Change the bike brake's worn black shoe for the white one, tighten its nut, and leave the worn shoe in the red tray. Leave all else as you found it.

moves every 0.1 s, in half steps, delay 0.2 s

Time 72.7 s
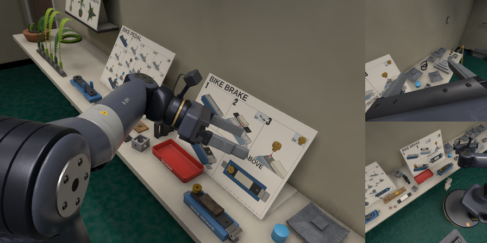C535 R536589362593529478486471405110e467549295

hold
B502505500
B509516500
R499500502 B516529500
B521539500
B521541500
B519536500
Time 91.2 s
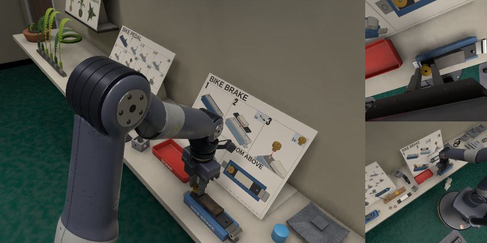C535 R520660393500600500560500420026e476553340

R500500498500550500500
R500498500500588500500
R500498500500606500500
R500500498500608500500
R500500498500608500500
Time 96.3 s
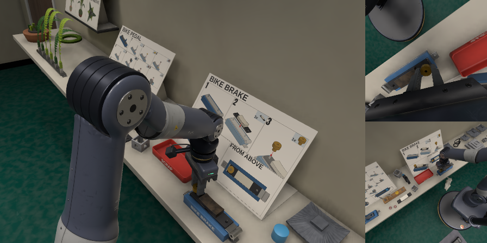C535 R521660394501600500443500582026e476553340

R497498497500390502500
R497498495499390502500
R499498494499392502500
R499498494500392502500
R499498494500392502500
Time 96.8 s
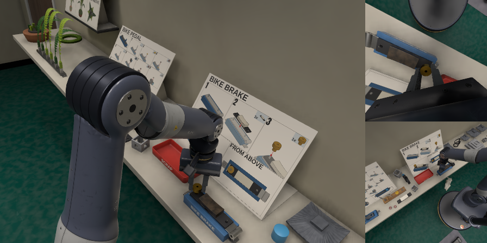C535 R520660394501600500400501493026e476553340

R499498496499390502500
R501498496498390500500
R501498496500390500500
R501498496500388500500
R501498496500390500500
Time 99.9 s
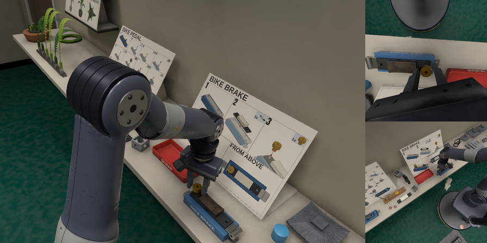C535 R520660393500600500425500566036e476553340

R502500500500610500500
R500500500500610500500
R500498498500608500500
R500498498498608500500
R500500498498608500500
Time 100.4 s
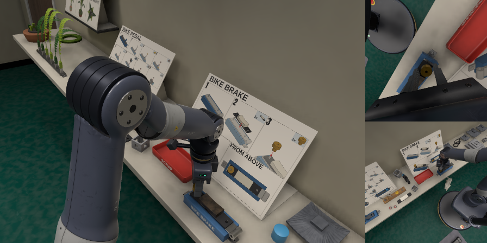C535 R520660394500600500518500598036e476553340

R500500500500610500500
R500498500500608498500
R500498498500610498500
R500500498500610500500
R501500498500608500500
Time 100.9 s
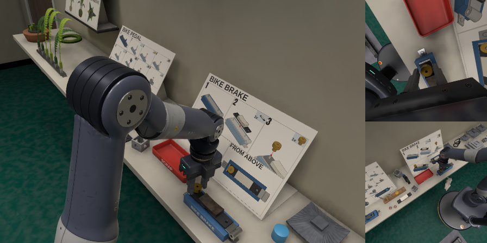C535 R520660394500600500594500535036e476553340

R502500500500602500500
R500500500500562500500
R500500498500524500500
R500498498
hold
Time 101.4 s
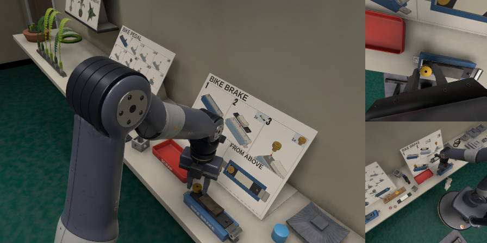C535 R520661393500600500591500458036e477553340

R500500500500498500485
R500500500500496500500
R500500498500488500500
R500498498500450500500
R500498498500412500500
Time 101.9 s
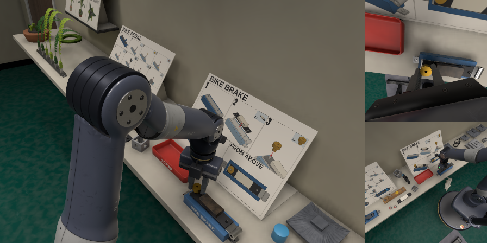C535 R520661393500600500591500459027e476553340

R500498498500394500493
R500498498500392500504
R500498498500392502500
R500498498500390502500
R498498499502390501500
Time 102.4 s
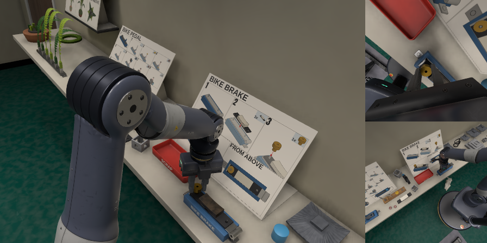C535 R521660393500600500591500542026e477553340

R498498499500390502500
R498498499500388502500
R498498499500390502500
R497498497500390502500
R497498497500390502500
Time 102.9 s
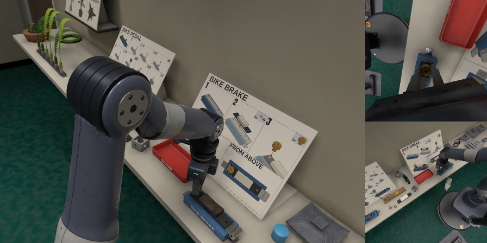C535 R521660394500600500511500599026e477553340

R497498497500390502500
R497498497500390502500
R497498497500392502500
R497498497500390502500
R499498496500390502500
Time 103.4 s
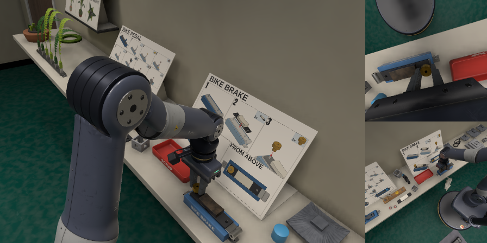C535 R521660394501600500420500561026e476553340

R499498496500390502500
R499498496500392502500
R499498496500390502500
R499498496500390502500
R499498496500390502500
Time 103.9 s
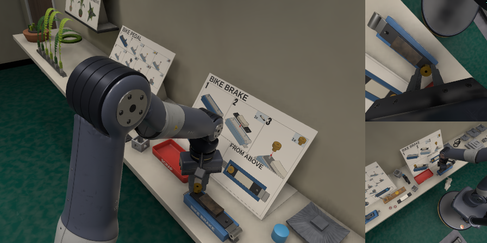C535 R520660394501600500407501463026e476553340

R499498496500390502500
R501498496500392502500
R501498496500390500500
R501498496500390500500
R501498498500390500500
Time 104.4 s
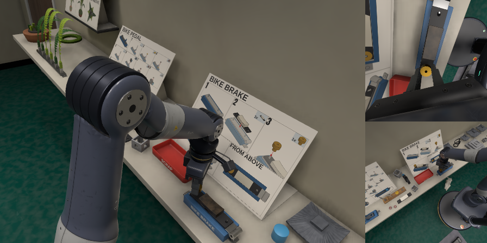C535 R520660394500600500483500401026e476553340

R501498498500400500500
R501498498500436500500
R500498498500474500500
hold
hold
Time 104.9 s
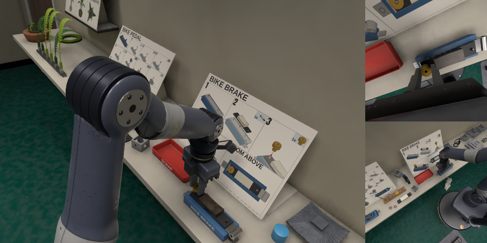C535 R520660394500600500560500420026e476553340

R500498498500504500510
R500498498500514500500
R500500498500548500500
R502500500500582500500
R502500500500600500500
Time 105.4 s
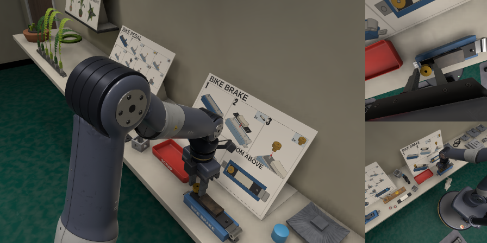C535 R520660393500600500552500415036e476553340

R500500498500604500500
R500500498500602500500
R500498498500604500500
R500498500498604500500
R500500500498602500500
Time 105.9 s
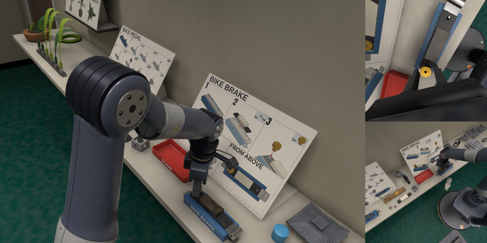C535 R520660393500600500454500411036e476553340

R500500500500604500500
R500500498500602500500
R500500498500604500500
R500500498498604500500
R500498498498604500500
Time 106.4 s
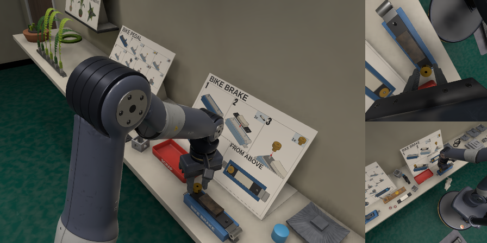C535 R520660393500600500402500478036e477553340

R500498500500602500500
R500498500500602498500
R500500498500604500500
R500500498500602500500
R501500498500604500500
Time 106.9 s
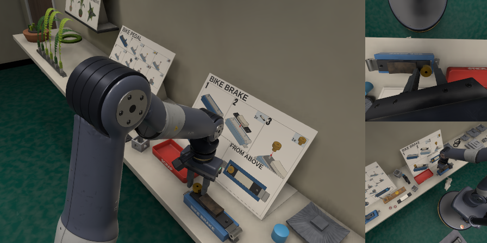C535 R520660394500600500434500575036e476553340

R500500500498602500500
R500500500498598500500
R500498500500560500500
R500498498502520500500
hold
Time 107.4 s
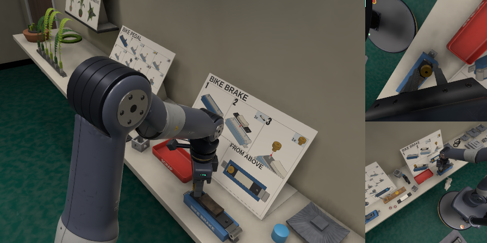C535 R520661394500600500510500600036e477554340

R500500498500500500500
hold
R500500500500498500479
R502498500500496500500
R501498498500488500500
R501498498500454500500
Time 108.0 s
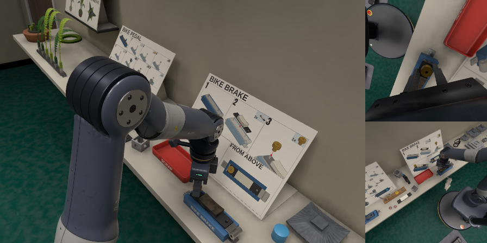C535 R520660394500600500512500599027e477553340

R501498498500418500500
R501498498500398500500
R500498498500396500500
R500498498502396500500
R500498498502398501500
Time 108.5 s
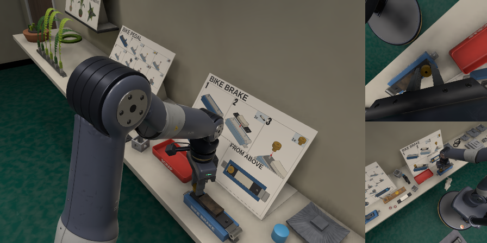C535 R520660394500600500452500588027e477553340

R500498498500398502500
R500498498500396502500
R500498498500396502500
R500498498500398502500
R500498498500398502500
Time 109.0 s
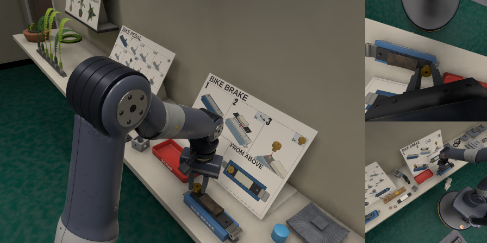C535 R520660393500600500400500510027e476553340

R500498498500398502500
R500496498500398502500
R500496498500396502500
R500496498500394502500
R500498498500398502500
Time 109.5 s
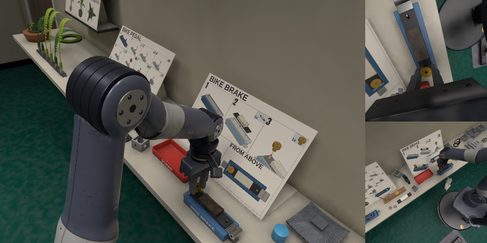C535 R521660393500600500436500424027e476553340

R500498498500398500500
R500498498502396500500
R500498498502398501500
R500498498500406502500
R500498498500440500500
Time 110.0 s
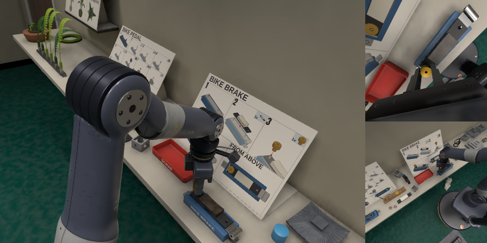C535 R521660394500600500527500404027e476553340

R500498498500478500500
R500498498500496500500
hold
R500498498
R500488498
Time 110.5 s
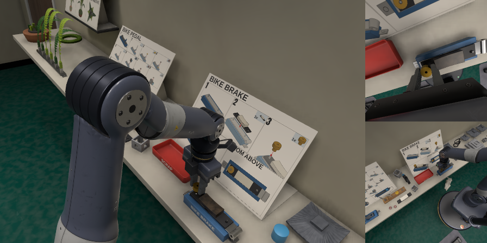C535 R521660394500600500560500420027e476553340

R500476500500504500500
R508472506500524500500
R516474515500548500500
R522482521500572500500
R524494523498588500500
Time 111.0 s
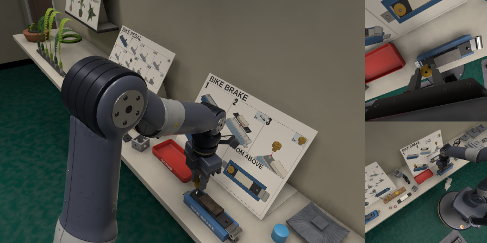C535 R522654395500600500544500410027e476553339

R524500523498594500500
R522500521500596498500
R520500522500596498500
R519502520500596500500
R519508518500596500500
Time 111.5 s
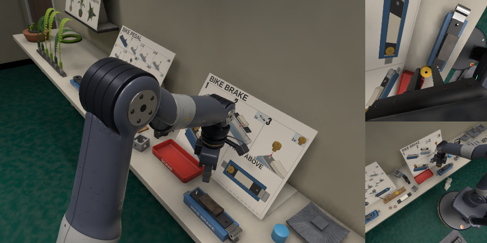C535 R528654402500600500460500409027e481556345

R516514517500596500500
R514520513500596500500
R510528508500596500500
R505536503500594498500
R500544500500586500500
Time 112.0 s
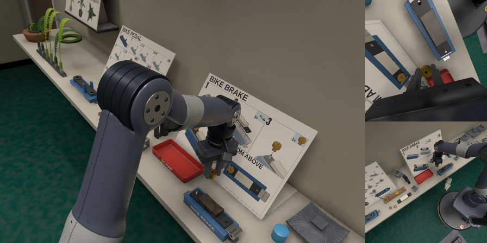C535 R533659406500600500403500476027e485559350

R500546498500554500500
R500544498500522500500
R500532498
R500524498
R500512498
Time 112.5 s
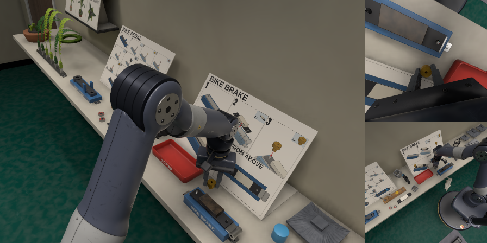C535 R533670406500600500402500518027e489562354

hold
hold
R500498498
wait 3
R500500500500500500513
hold
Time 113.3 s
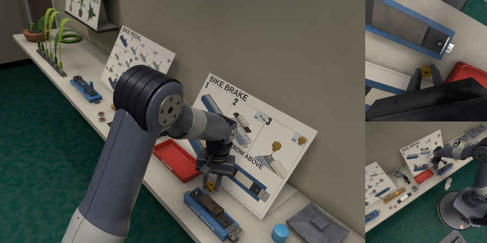C535 R533672406500600500402500518027e489562354

hold
R500498498
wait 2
R500478498
R500456498502502500506
R501434498506512492500
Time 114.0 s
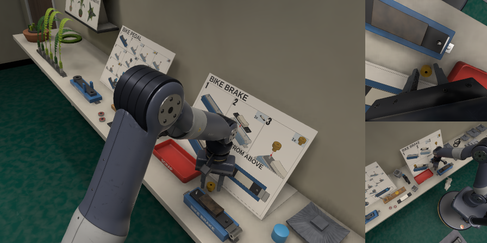C535 R533671406500600500402500518040e489562354

R502426493511522487518
R497430478520534481500
R493444463527544477516
R489462447532546478500
R487482439533544482515
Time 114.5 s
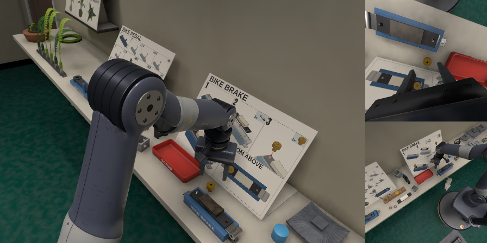C535 R533654403513599511408508538064e476553339

R485490432535544483500
R483494430535542485506
R481496431530532489500
R483500440519518493500
R490510457507508496500
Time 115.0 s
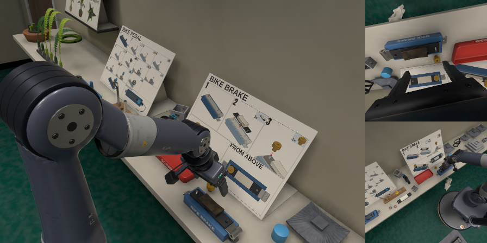C535 R528650386537588531432503573085e458549317

R496518476
R500512492
hold
R502500500
hold
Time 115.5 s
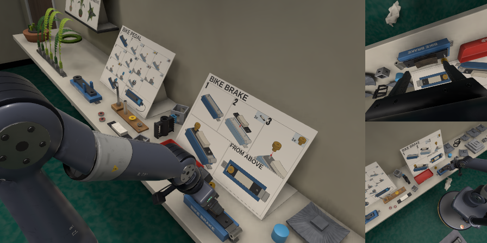C535 R526652378541585534436500577085e454549314

hold
hold
R507514504
R513528511500500500496
R518536516
R521538518
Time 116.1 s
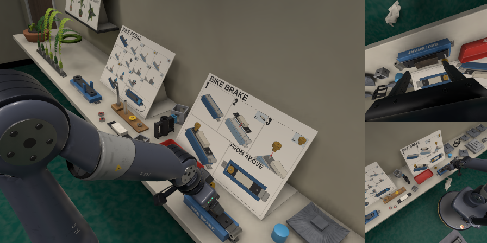C535 R528655379541585534436500577084e458549318

R518532514
R511522510
R505512503
hold
hold
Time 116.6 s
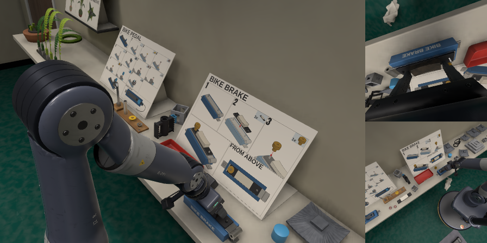C535 R531663383541585534436500577081e467550326

hold
R500500500500498500478
hold
hold
hold
hold
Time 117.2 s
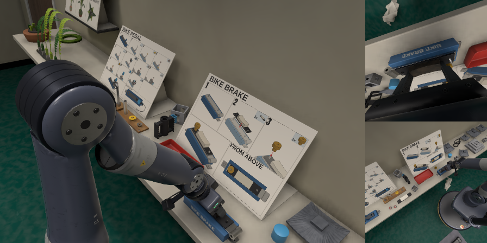C535 R531663383541585534436500576071e467550326

hold
R500488500
R500478500
R499464502
R496456509
R485462530
R475472556
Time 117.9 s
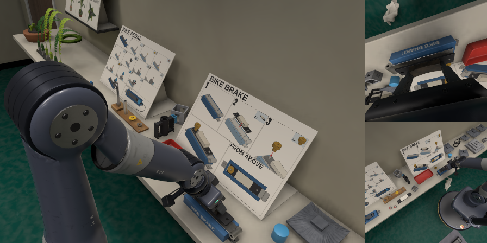C535 R531657383541585534436500576071e462549321

R465486576
R458494589
R455500593
R453500596
R454500598
